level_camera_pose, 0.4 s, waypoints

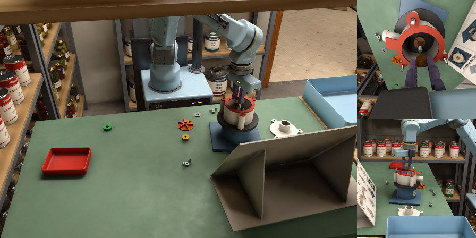R 187 551 844, 0 100 -1, 50 -1 -87, 19. Base. Camera 721, 0 61 79, 100 -1 0
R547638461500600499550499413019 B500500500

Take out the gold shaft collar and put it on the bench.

R527645452499600500550500413000
